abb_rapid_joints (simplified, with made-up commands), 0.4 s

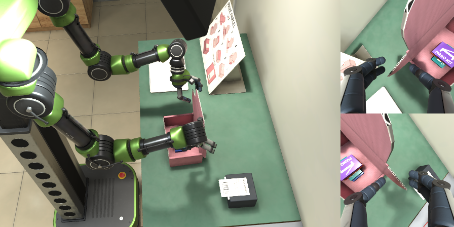R joints -1 13 95 32 -112 37, 592 -133 186, 47 16 -87, 77 -56 31, 50, tips 0 -34 146, 12 33 146, -12 33 147. L joints -1 9 101 32 -110 44, 574 141 186, 49 -10 -87, -69 -66 -31, 51, tips 0 35 145, 12 -33 146, -12 -33 146. Torso joints 748. Base. Camera 447 -878 1434, 1 59 -80, 100 -6 -3
T_ROB_R: MoveAbsJ [-1.5,12.8,95.3,31.8,-112.2,36.6], v10, fine, tool0;
T_ROB_R: g_MoveTo 49.9;
T_ROB_R: Set_thumb [0.0,-34.1,145.5];
T_ROB_R: Set_index [11.5,32.9,146.4];
T_ROB_R: Set_middle [-11.5,32.8,146.9];
T_ROB_L: MoveAbsJ [-1.4,8.6,100.8,32.1,-109.5,43.8], v10, fine, tool0;
T_ROB_L: g_MoveTo 50.9;
T_ROB_L: Set_thumb [0.0,34.5,145.1];
T_ROB_L: Set_index [11.5,-33.4,146.5];
T_ROB_L: Set_middle [-11.5,-33.5,146.2];
Set_torso [747.7];
Set_base [0.0,0.0,0.0];

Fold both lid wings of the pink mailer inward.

T_ROB_R: MoveAbsJ [-1.8,13.1,94.6,32.4,-112.3,36.9], v20, fine, tool0;
T_ROB_R: g_MoveTo 50.3;
T_ROB_R: Set_thumb [0.0,-33.8,145.5];
T_ROB_R: Set_index [11.5,33.6,146.3];
T_ROB_R: Set_middle [-11.5,32.9,146.8];
T_ROB_L: MoveAbsJ [-2.0,9.0,100.1,32.5,-109.3,44.3], v20, fine, tool0;
T_ROB_L: g_MoveTo 51.2;
T_ROB_L: Set_thumb [0.0,34.7,145.1];
T_ROB_L: Set_index [11.5,-33.6,146.4];
T_ROB_L: Set_middle [-11.5,-33.6,146.1];
Set_base [0.0,0.1,0.0];
